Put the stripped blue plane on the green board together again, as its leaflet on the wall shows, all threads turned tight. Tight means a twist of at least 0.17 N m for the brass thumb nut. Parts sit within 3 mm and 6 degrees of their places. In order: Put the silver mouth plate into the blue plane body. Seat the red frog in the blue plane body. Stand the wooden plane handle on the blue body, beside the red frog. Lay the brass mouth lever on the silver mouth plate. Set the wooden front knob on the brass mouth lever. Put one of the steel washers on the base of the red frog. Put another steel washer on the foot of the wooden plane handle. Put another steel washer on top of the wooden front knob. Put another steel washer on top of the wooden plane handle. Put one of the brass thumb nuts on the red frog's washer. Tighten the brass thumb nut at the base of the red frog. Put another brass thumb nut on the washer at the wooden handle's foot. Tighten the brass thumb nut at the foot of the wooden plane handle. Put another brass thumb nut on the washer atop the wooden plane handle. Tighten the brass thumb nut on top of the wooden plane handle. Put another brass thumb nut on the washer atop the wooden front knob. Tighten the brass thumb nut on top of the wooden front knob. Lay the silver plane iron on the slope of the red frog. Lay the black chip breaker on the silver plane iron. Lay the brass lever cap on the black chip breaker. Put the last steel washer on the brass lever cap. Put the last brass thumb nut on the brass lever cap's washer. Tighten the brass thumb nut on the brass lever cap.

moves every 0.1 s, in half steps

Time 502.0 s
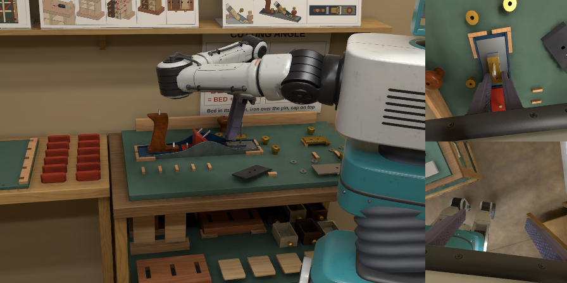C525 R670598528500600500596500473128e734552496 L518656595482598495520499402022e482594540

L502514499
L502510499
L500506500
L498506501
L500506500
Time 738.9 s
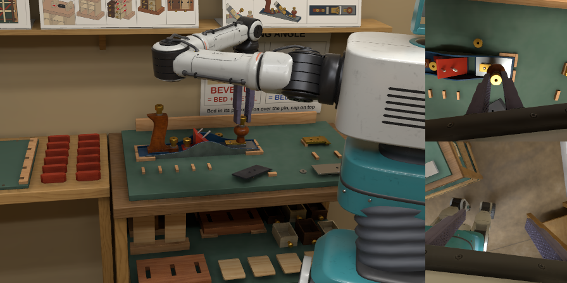C525 R670598528500600500596500473128e735552496 L527644596500600500595500531023e480583538

L501500502502616499500
L501500502500616500500
L501500502500616500500
L501500502500616500500
L501500502502618499500
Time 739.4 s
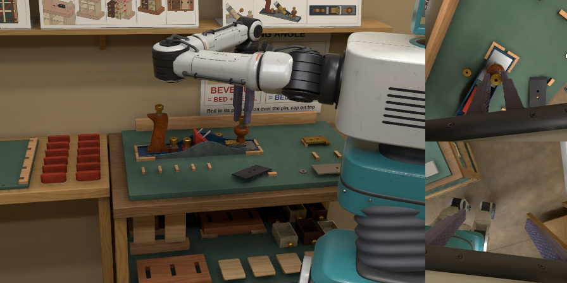C525 R670598528500600500596500473128e735552496 L526644596500600499570500429023e480583538

L501500502502618499500
L501500502500616500500
L501500502500616500500
L501500502502600499510
L501500502500518500505e497494499
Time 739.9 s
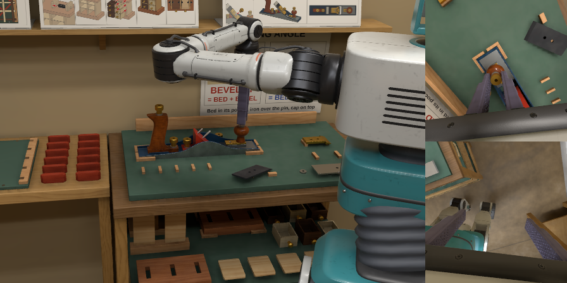C525 R670598528500600500596500473128e735552496 L526644596500600500471500404023e480584538

L501500502500430500500
L500500500500390500500
L499502498500384500500
L500500500500384500500
L500500500500382500500
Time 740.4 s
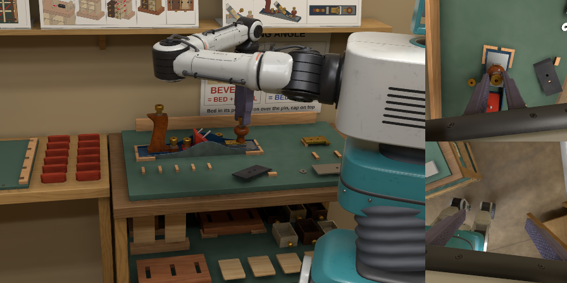C525 R670598528500600500596500473128e735552496 L527644596500600500558500418028e480583538

L500500500500382500500
L500500500500384500500
L499500498500384500500
L500500500500384500500
L500500500500384500500
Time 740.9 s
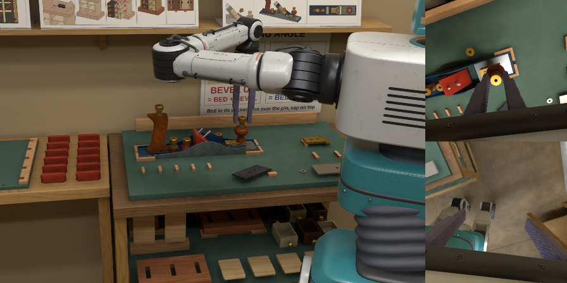C525 R670598528500600500596500473128e735552496 L527644596500600500599500517028e480583538

L500500500500384500500
L500500500500384500500
L500500500499400498489e498492501
L500500500499482498500
L500500500500570500500
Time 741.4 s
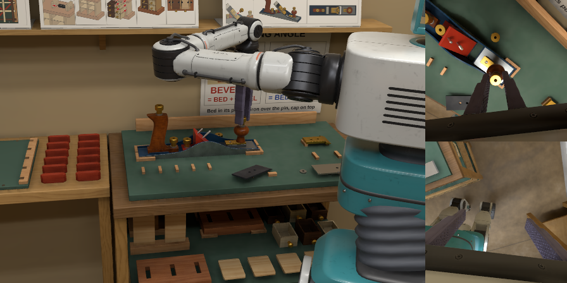C525 R670598528500600500596500473128e735552496 L527644596500600500557500582028e480583538

L500502500500610500500
L501500502502616499500
L501500502502616499500
L501500502500616500500
L501500502500616500500
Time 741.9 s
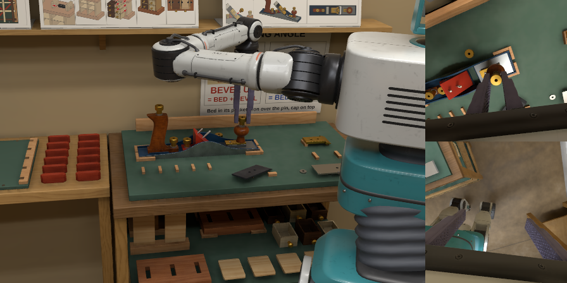C525 R670598528500600500596500473128e735552496 L527644596500600500599500488023e480583538

L501500502500616500500
L501500502500618500500
L501500502502618499500
L501500502501616497500
L501500502500616500500
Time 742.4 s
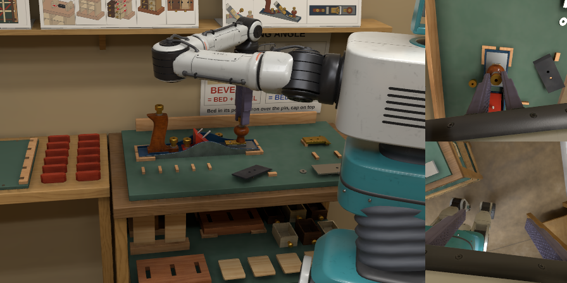C525 R670598528500600500596500473128e735552496 L527644596500600500532499405023e479583538

L501500502500616500500
L501500502500600500510
L501500502500518500505
L501500502500430500500
L501500502500390500500e497494499
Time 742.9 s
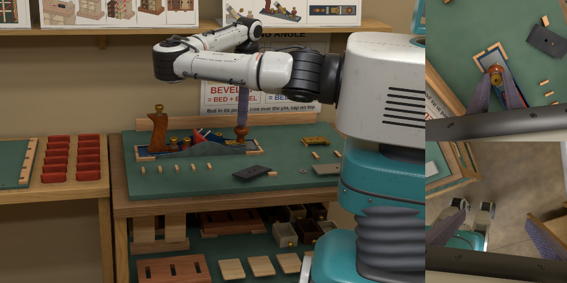C525 R670598528500600500596500473128e735552496 L527644596500600500495500400033e480584538

L500500500500382500500
L499500498500382500500
L501502497500384500500
L500500500500384500500
L500500500498382501500
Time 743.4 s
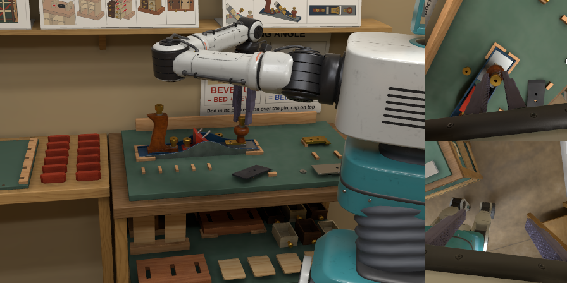C525 R670598528500600500596500473128e735552496 L527644596500600500588500452028e479583538

L500500500498382501500
L500500500500384500500
L500500500500384500500
L500500500500384500500
L500500500500384500500
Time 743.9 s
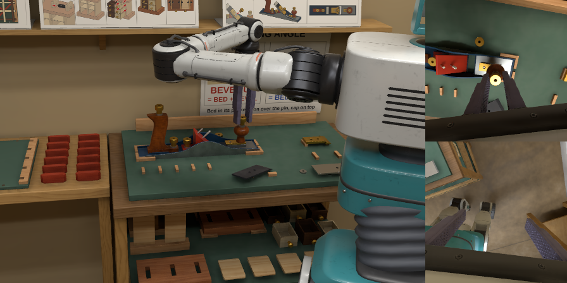C525 R670598528500600500596500473128e735552496 L527644596500600500582500558028e480584539

L500500500500392500500
L500500500500434500500
L500500500500478500500
hold
L500500500500500500500
hold
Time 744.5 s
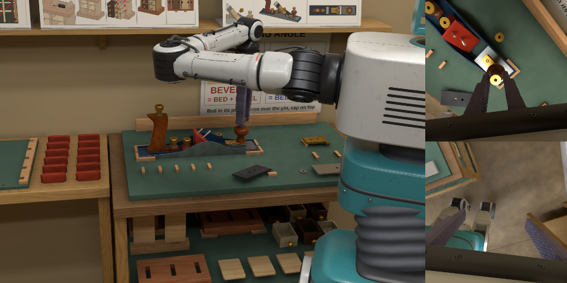C525 R670598528500600500596500473128e735552496 L527644596500600500542501591028e480584539

L500500500500508500489
L500500500500550500500e496492498
L500500500502594499500
L500500500502612499500
L499502498500616500500
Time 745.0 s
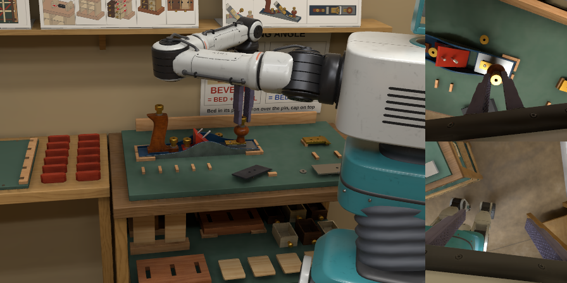C525 R670598528500600500596500473128e735552496 L527644596500600501585500552023e479583538

L501500502498618501500
L501500502500616500500
L501502502500616500500
L501502502500616500500
L501502502500616500500
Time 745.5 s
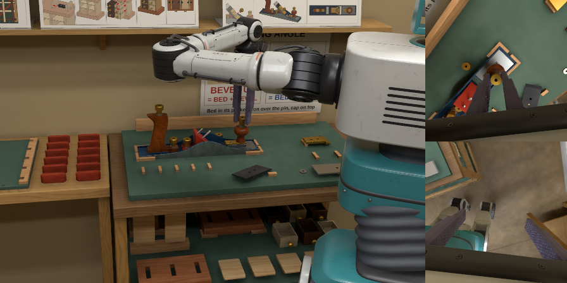C525 R670598528500600500596500473128e735552496 L526644596500600500584500446023e480583538

L501502502500618500500
L501502502500618500500
L501502502499616498500
L501502502499616498500
L501502502502600499510
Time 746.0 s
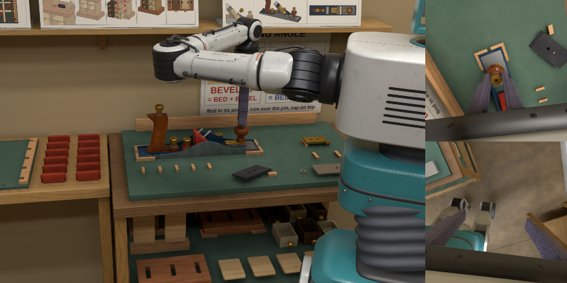C525 R670598528500600500596500473128e735552496 L526644596500600499488499401023e480584538

L501502502502518499504
L501500502500430500500e497494499
L501500502500390500500
L501500502500382500500
L501502497500382500500
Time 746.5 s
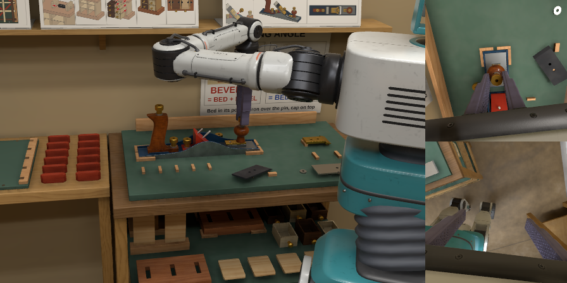C525 R670598528500600500596500473128e735552496 L527644597500600500538500408027e480583538

L500500500500382500500
L500500500500382500500
L500500500500384500500
L500500500500384500500
L500500500500384500500
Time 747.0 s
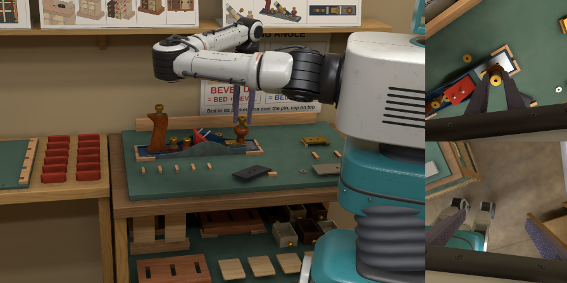C525 R670598528500600500596500473128e735552496 L527644596500600500600500495027e480583538

L500500500499384498500
L500500500499384498500
L498500501500382500500
L500500500500400500490
L500500500500484500500
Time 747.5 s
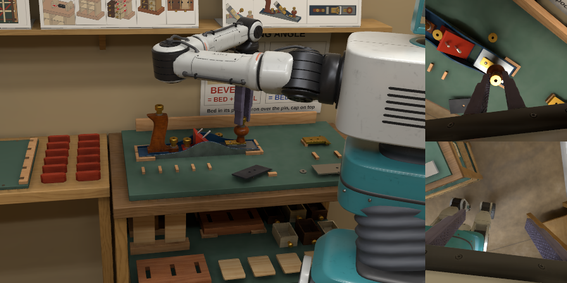C525 R670598528500600500596500473128e735552496 L527644596500600500553500585027e480584538

L500500500500570500500e498494501
L500500500500608500500
L501500502500616500500
L501500502500618500500
L501500502500618500500
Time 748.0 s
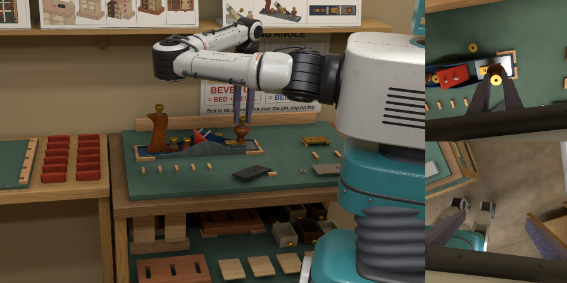C525 R670598528500600500596500473128e735552496 L526644596500600500599500510023e480583538

L501500502500618500500
L501500502499616498500
L501500502499616498500
L501500502502616499500
L501500502502616499500
